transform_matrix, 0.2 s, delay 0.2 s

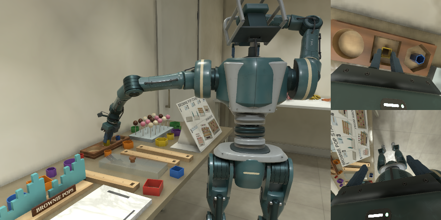R 288 2 501, 0 0 -100, 0 -100 0, 110. L 166 767 49, 11 36 -92, 95 -31 0, 25. Base. Camera -1134 162 527, 96 19 -21, 19 -98 -2
right matrix: 1.000 0.000 0.000 0.288 0.000 -1.000 0.001 0.002 0.000 -0.001 -1.000 0.501; gripper: 0.110
left matrix: 0.287 0.951 0.115 0.166 0.879 -0.309 0.363 0.767 0.380 -0.004 -0.925 0.049; gripper: 0.025
base: 0.000 0.000 0.000

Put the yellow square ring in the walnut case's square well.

left matrix: 0.287 0.951 0.115 0.165 0.879 -0.309 0.363 0.767 0.381 -0.004 -0.925 0.042; gripper: 0.020
